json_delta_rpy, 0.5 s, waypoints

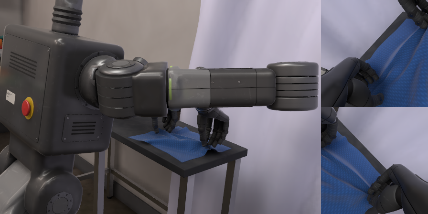R 449 -121 35, 0 0 -100, 98 20 0, 0, tips 16 37 123, 21 50 125, 5 49 124, -12 47 122, -28 49 109. L 439 62 20, 1 4 -100, -98 22 0, 30, tips 15 -24 125, 21 -70 126, 4 -70 125, -13 -70 121, -28 -72 109. Base. Camera -380 -809 445, 65 71 -28, 75 -66 7

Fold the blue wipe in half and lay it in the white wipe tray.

{"right": {"position": {"x": 0.2, "y": -0.1, "z": -0.1}, "thumb": {"thumb_x": 1.1, "thumb_y": 11.0, "thumb_z": -3.8}, "index": {"index_x": -1.0, "index_y": -9.8, "index_z": -4.1}, "middle": {"middle_x": 0.0, "middle_y": -1.3, "middle_z": -0.7}, "little": {"little_x": 0.1, "little_y": 0.0, "little_z": 0.0}}, "left": {"position": {"x": 0.2, "y": 0.2, "z": -3.5}, "thumb": {"thumb_x": 0.0, "thumb_y": -0.1, "thumb_z": 0.0}, "index": {"index_x": 0.0, "index_y": 0.1, "index_z": 0.0}, "middle": {"middle_x": 0.0, "middle_y": -0.1, "middle_z": 0.0}, "ring": {"ring_x": 0.0, "ring_y": 0.1, "ring_z": 0.0}, "little": {"little_x": 0.1, "little_y": 0.2, "little_z": 0.0}}, "base": {"forward": 0.0, "left": -0.1, "turn_left": 0.0}}
